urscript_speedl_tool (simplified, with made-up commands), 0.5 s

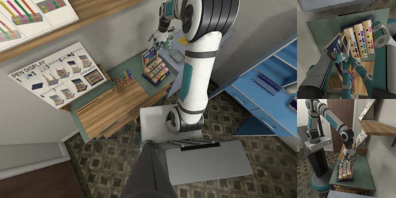R 78 584 666, -10 99 8, -41 4 -91, 6, tips 0 -11 146, 89 -29 145, 6 9 146, -7 9 147, -89 -29 145. Base. Camera 1706, 0 93 36, 100 0 0

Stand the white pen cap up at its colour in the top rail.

speedl(in_tool([0.005, 0.006, 0.005, 0.00, 0.00, 0.00]), a=5)
rq_move(255)
set_thumb([0.000, 0.000, 0.000])
set_index([0.000, 0.000, 0.000])
set_middle([0.000, 0.000, 0.000])
set_ring([0.000, 0.000, 0.000])
set_little([0.000, 0.000, 0.000])
set_base([0.000, 0.000, 0.000])
